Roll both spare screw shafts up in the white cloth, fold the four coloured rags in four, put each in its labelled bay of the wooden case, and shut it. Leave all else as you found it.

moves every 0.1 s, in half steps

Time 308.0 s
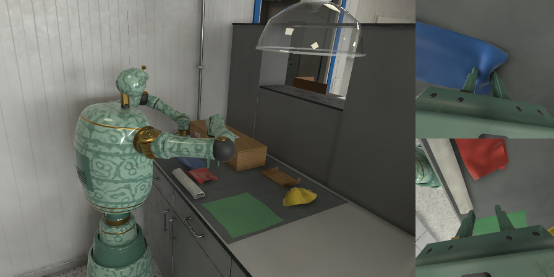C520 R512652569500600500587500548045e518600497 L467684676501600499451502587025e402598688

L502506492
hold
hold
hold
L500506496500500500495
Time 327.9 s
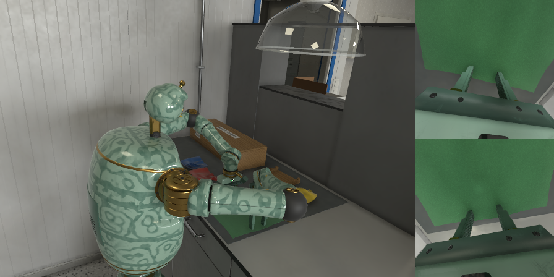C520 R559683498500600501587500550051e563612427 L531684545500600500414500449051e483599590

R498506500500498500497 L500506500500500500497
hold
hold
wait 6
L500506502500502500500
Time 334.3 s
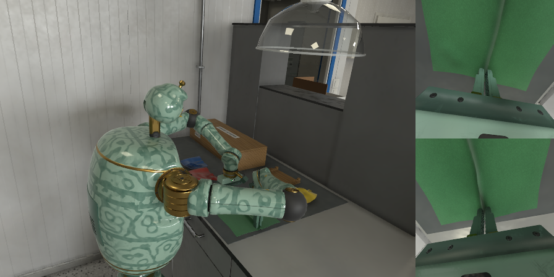C520 R559683498501600501586499550002e563612427 L531684545500600500414500449005e483599590

hold
R500506500 L500506502
R500506500498500502500
hold
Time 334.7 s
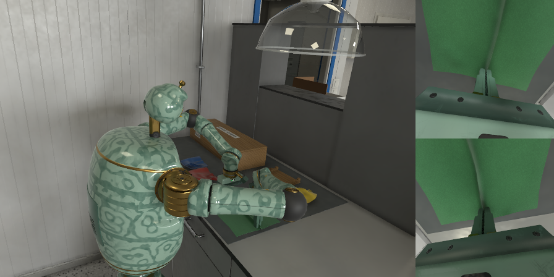C520 R559683498500600500586500550002e563612427 L531684545500600500414500449002e483599590

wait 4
L500508500
hold
hold
R500500500 L500500500
R500490500 L498490502
R500476500 L498476502
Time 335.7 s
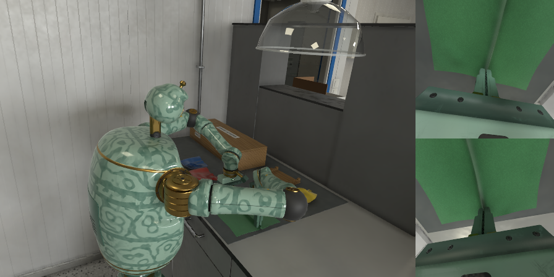C520 R559682498500600500586500550002e563611427 L531682545500600500414500449002e483598590

R498464500500498500500 L498464500500502500500
R498458500 L498458502
R502456502 L500456504
R502456506 L500454506
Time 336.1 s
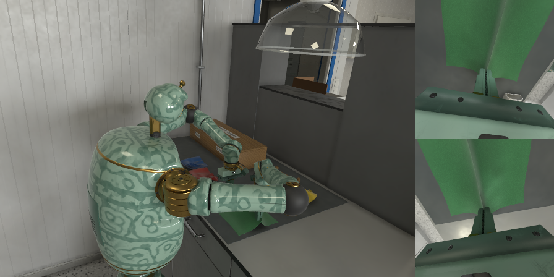C520 R559673498500600500586500551002e563606427 L531673546500600500413500450002e481593591

R502454508 L500452510
R500454512 L502454512
R502456514500502500500 L502456514
R504460516 L502462518
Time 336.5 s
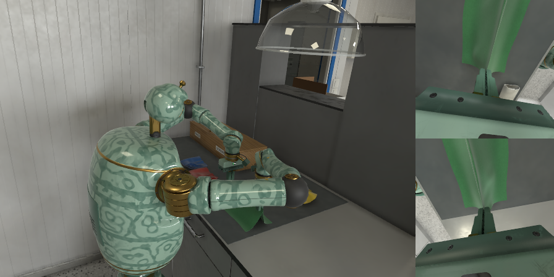C520 R559663501500600500586500550002e563601428 L531664549500600500414500450002e478588592

R502466516 L502466518500502500500
R502472520 L504472522
R502476524 L502476526
R500478532 L502478534
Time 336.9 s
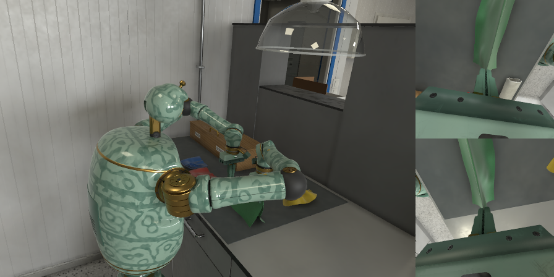C520 R560657506500600500586500550002e562598433 L532658554500600500413500451002e475585593

R502478536500502498500 L502478540
R502480542 L502480544500502500500
R502482544 L502482544
R502486544 L504486546
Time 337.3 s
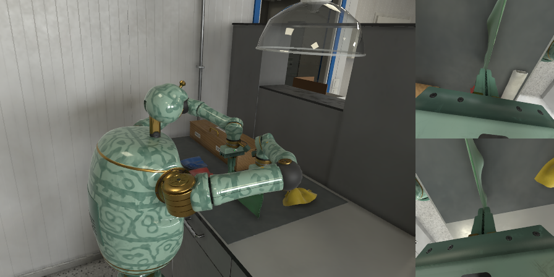C520 R560653515500600500587500550002e561595441 L533654563500600499413499451002e471583596

R502488544500502500500 L504488546
R504492542 L504492546502502500500
R504498540 L504498544
R506502540 L506502542
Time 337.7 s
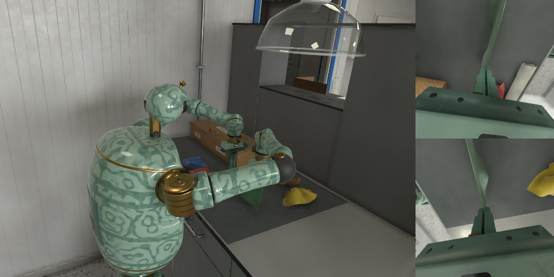C520 R561652524500600500587500549002e559594451 L534653573500600499412500452002e468583598

R508504540 L506502542
R508506540 L506504542
R508508540 L506508542
R508510536 L506510538
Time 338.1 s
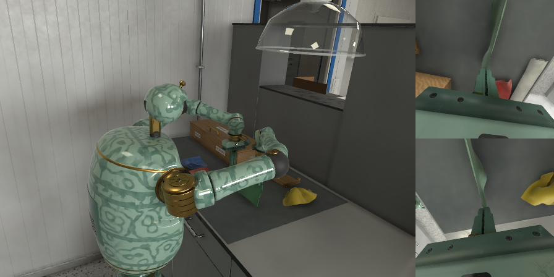C520 R563653533499600500587501549002e557595460 L536654582500600499412499452002e468585599

R508510530 L506508532
R508508520 L504506524
R506506512 L502504514
R502504506 L500502508
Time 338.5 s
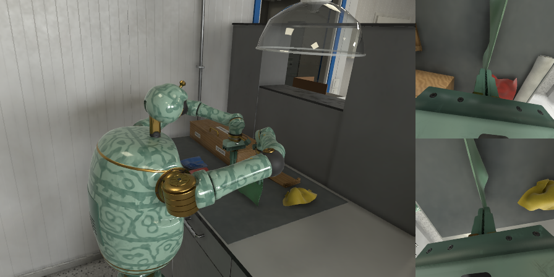C520 R564655538500600500587500549002e555597465 L537656586500600499412500452002e468586599

hold
hold
R502500496
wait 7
R496506494500500496500 L494504496504500498500
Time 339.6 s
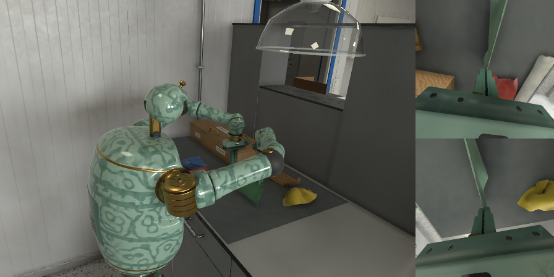C520 R564655538500600500587500549002e554597466 L537656586500600500412500452002e468586600

R492512490502500494500 L490510492504498496500
R486518486506500492500 L486514490506498492500
R482522486506500488500 L482518488508500488500
R478526484506502486500 L478522486508500486500
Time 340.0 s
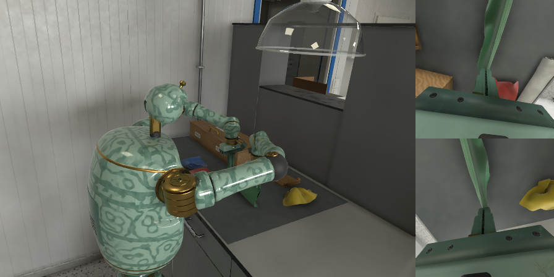C520 R561659536507600504587492549002e556598462 L534660584507600504413508452002e464587602

R476526484508502486500 L474526484508498486500
R476526484506500488500 L474526484508498488500
R478528482506500490500 L474526482506500490500
R476530484506500490500 L476526484506500490500
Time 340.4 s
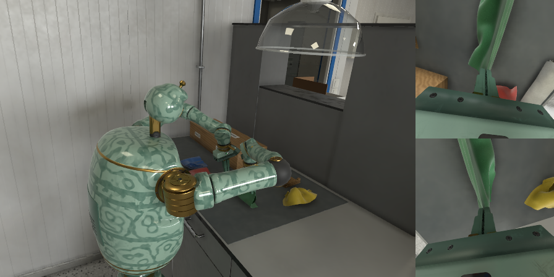C520 R556665533516598509586481548002e559601457 L529666581515598509414518452002e459589605

R476528484504500490500 L476528486506500490500
R476526484504500490500 L474528486506500490500
R474528484506500492500 L474528486506500490500
R474528484506500492500 L474526486506500490500
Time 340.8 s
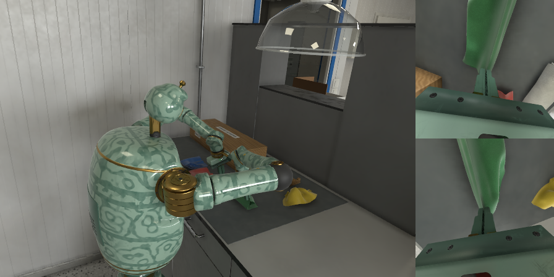C520 R551670530522597513585474547002e560603455 L525671578522597513416526453002e456591607

R476528484504500490500 L474526484506500492500e490506508
R476526484504500490500 L474528486506500492500e494508502
R474526484506500490500 L476528486506500490500e496512504
R474526482506500490500 L474526486506500490500
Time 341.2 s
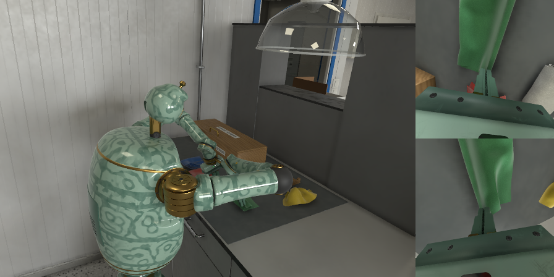C520 R545677527530594517582465546002e560606455 L519678575530594517418535454002e454594609

R474524484504500490500 L472522486506500492500
R472520482504500492500 L470520484504500494500
R470516482 L470518482502500496500
R472512482498500502500 L472512484498500502500
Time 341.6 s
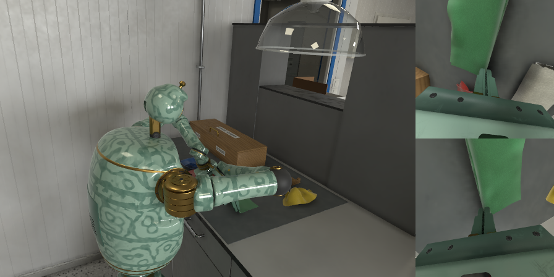C520 R540681524534592520580460544002e560608456 L513681572534592520420539455002e453596610

R476506486494500508500 L476510488496500510500
R482502488494500510500 L480504490496500510500
R488500490494500508500 L486500492496500508500
L492498496
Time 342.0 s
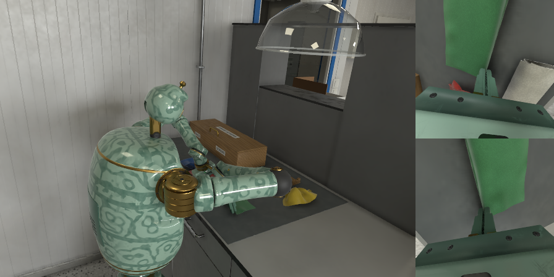C520 R536682521529594516582467546002e560609455 L509682569528594516417533454002e453597610

R498500498
hold
hold
R500498500500500500510 L500498502500498500510
R498496500500500500522 L498498502500498500522
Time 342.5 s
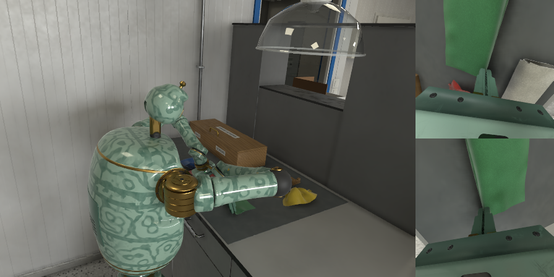C520 R536682521528595516583467546002e560609456 L509682569528595516417532454002e452597610

R498494500 L498498502500500500500
R496498500
hold
hold
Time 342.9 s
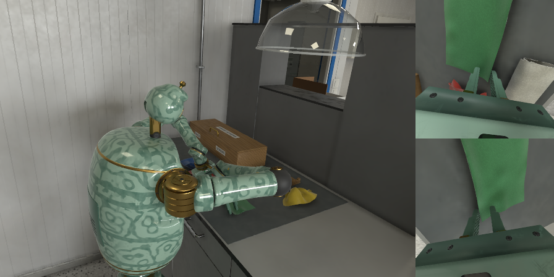C520 R536681521528595516583468546024e560609456 L509682570528595516418532454024e452597610

hold
L500498500
hold
R500494500500500500503 L500494500498500500503
R500478502496500504500 L502480500496500504500
R502464504494500510503 L504464502494500510500
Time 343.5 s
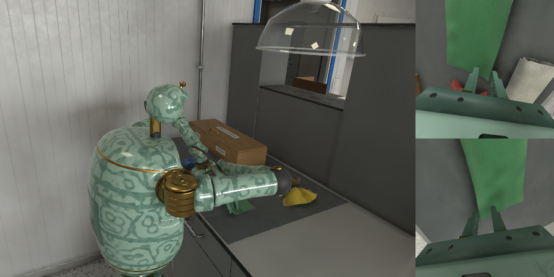C520 R536681521528595515583468546027e560608456 L509681570528595515417531453027e451596610

R506458504492492512500 L506454506494500514500
R508460504490484512504 L504452510492500514504
R512464506490476510500 L500454518492500514500
R512470508490468508503 L494460526492500512503e476476500
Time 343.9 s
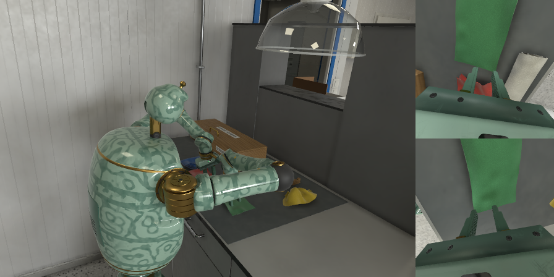C520 R537671523518598511580479557034e560603454 L510671572517598509415520452031e448590610

R512476508488464506500 L490466530494500512500
R512480506490466506504 L486470532494500512500
R512488504490466506500 L484474532494500512500
R510494504492466506500 L484478530494500510503
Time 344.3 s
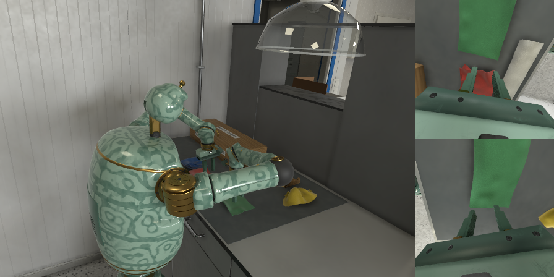C520 R540667524511599507562488577041e559599454 L507664579508600504413509451034e442587610

R508498504494464504500 L484480528496500506500
R508500504496464502505 L482482526498500504500
R506502506496464502500 L482484526500500504500
R506504506496464502500 L482486526500500504500
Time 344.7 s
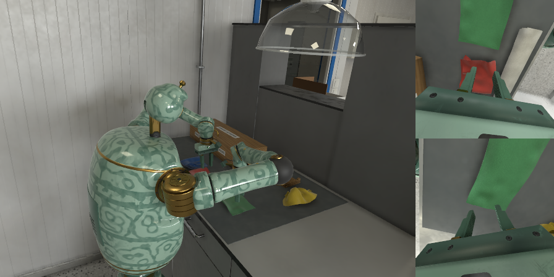C520 R542667525507600505540493591046e559598455 L504660585505600502413505451037e437586611

R504504504498462502500 L480488526
R504506504498464502505 L480488524498500504500e474512506
R504506504498464502500 L480488524e476516506
R504506504496464504500 L480490528500500504503e476516506
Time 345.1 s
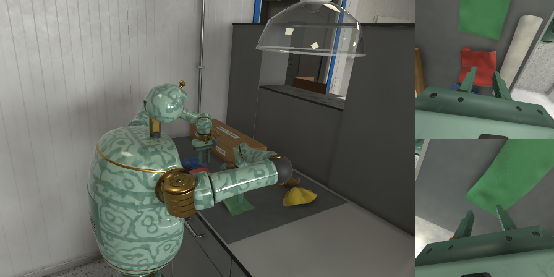C520 R543669526504600504513495599051e559598455 L500658590502600501413502451037e431588612

R504506504496464502500 L480490528
R502510502498464502503 L478490528498500502500
R504510502498464502500 L476490530498500502500
R504512502498464502500 L476488532500500502500
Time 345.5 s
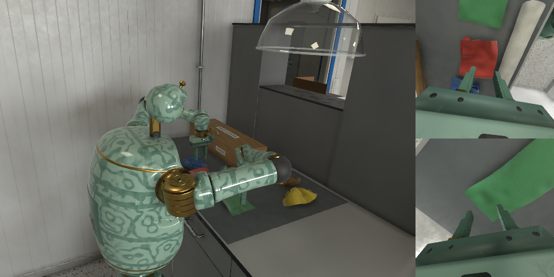C520 R544671527501600503486497599054e558598457 L495656597501600500413501451040e425590613

R502516504500464502500 L474488534
R502518504502464502500 L474490534500500502504
R502518502500468502500 L476492532e472518502
R502516500500474500500 L480494528e476526504
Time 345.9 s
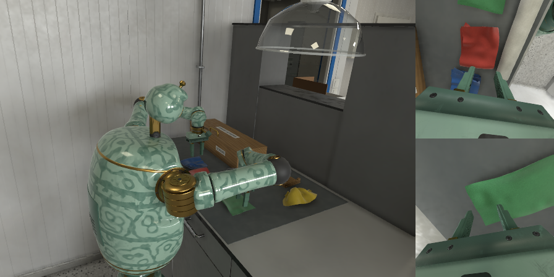C520 R545674528499600503460497592054e558600458 L490654604500600499413500452044e418593613

R500512502500482500500e502512500 L484496520e484516502
R500506500500490500500 L490496512
R500504498500496500500
L498498500
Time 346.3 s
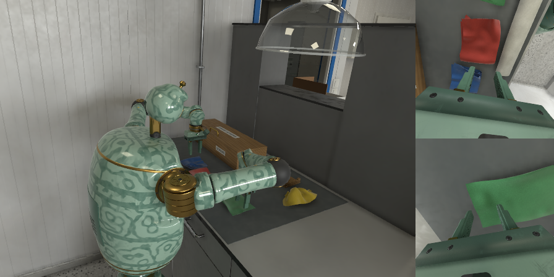C520 R545676528499600503452497588054e558602458 L488653607500600499413500451044e416595613

hold
hold
R502506500
R502514498500498500500
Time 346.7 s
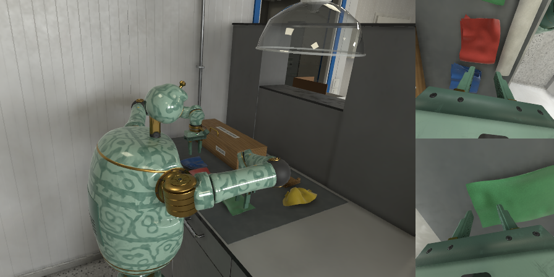C520 R545677528499600503452497588054e558602458 L488653607500600500413500451044e416595613

R502516498
R502516498
R502516498500500502500
R500516496
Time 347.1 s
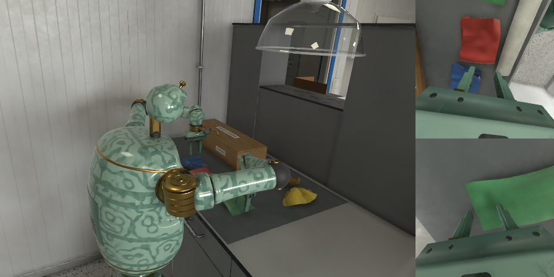C520 R546680528499600503451497587054e559604458 L488653607500600500413500451044e416595613

R500510498
hold
hold
hold
R500500498
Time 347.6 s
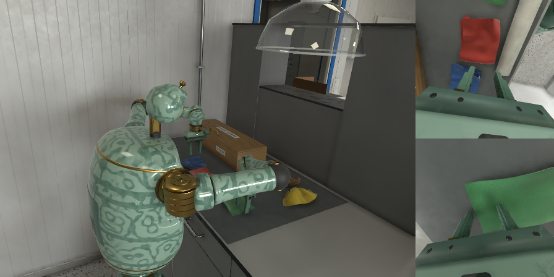C520 R546682528498600503451497587054e559605458 L488653607500600500413500451044e416595613

R500504498
R500506500
R500506500
R498506500
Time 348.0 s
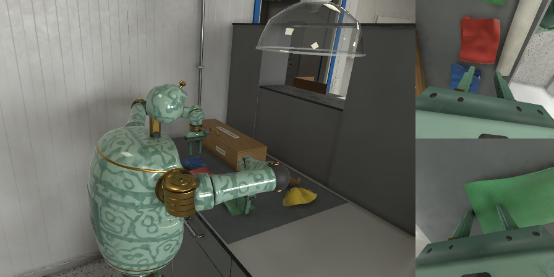C520 R546683528498600503451497587054e559606458 L488653607500600500413500451044e416595613

hold
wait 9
R498506498500500500500
hold
hold
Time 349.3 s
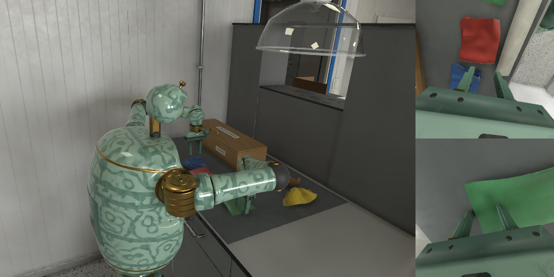C520 R546683528499600503451497587054e559606458 L488653607500600500413500451044e416595613

hold
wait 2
R498506500500500502495
R498506502
R496506504500500500493
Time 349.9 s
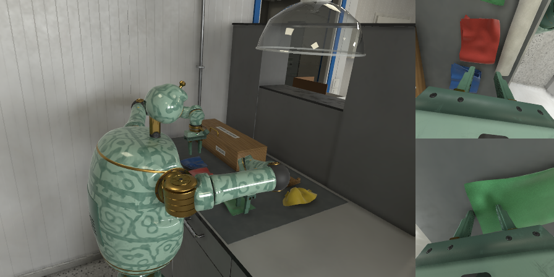C520 R546683528499600503451497587043e559606458 L488653607500600500413500451044e416595613

hold
R496506504500500500494
R496506504
R496506504498500500495
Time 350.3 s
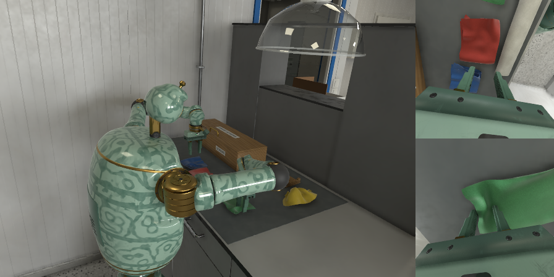C520 R545683529499600503451497587031e558606459 L488653607500600500413500451044e416595613

R496506504
R496506502500500500494
R496506504
R496506502
